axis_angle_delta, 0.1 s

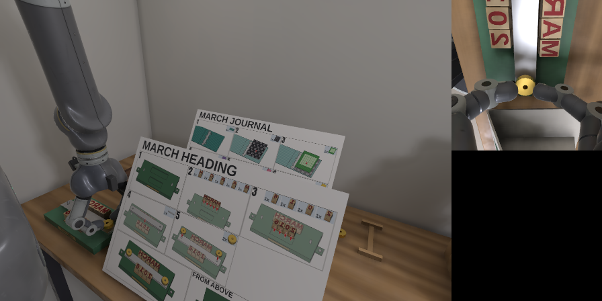R 313 244 843, 0 0 -100, 99 16 0, 18, tips 0 -23 158, 30 115 165, 0 18 159, -30 111 168. Base. Camera 159 -292 1265, 67 62 -42, 69 -73 2

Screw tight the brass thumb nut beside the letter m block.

position: 0.1 -0.1 0.0; rotation: 0.00 0.00 -1.00 23.5; gripper: 0.3; thumb: 0.0 1.4 -0.8; index: 0.0 -0.8 0.5; middle: 0.0 -2.0 -1.1; ring: 0.0 -0.1 0.1
base: 0.0 0.0 0.0
